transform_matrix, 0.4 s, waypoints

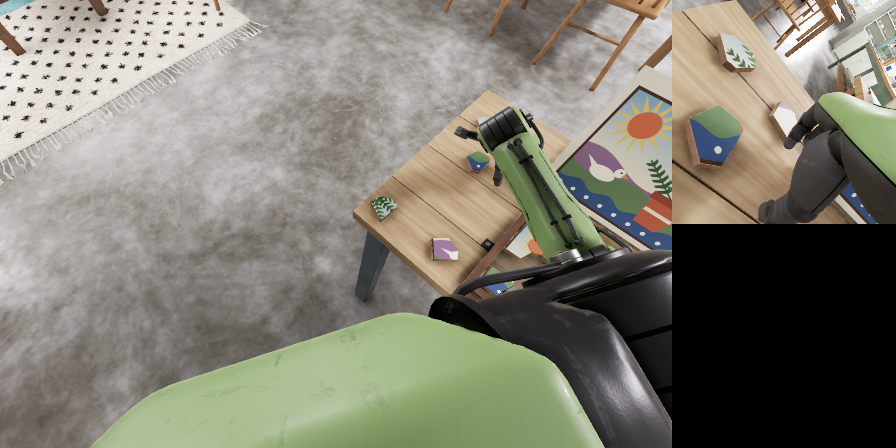R 417 -537 40, -25 -16 -96, 48 -88 3, 42, tips 15 7 124, 15 86 125, 6 43 74, -10 40 66. Base. Head -17 64. Camera 109 -19 680, 42 -13 -90, -30 -95 0
matrix: 0.844 0.477 -0.245 0.417 0.449 -0.879 -0.162 -0.537 -0.293 0.027 -0.956 0.040; gripper: 0.042; thumb: 0.015 0.007 0.124; index: 0.015 0.086 0.125; middle: 0.006 0.043 0.074; ring: -0.010 0.040 0.066
base: 0.000 0.000 0.000
head: -0.302 1.121

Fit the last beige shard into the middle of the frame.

matrix: 0.802 0.582 -0.137 0.544 0.569 -0.813 -0.123 -0.622 -0.182 0.021 -0.983 0.047; middle: 0.006 0.043 0.073
head: -0.303 1.121
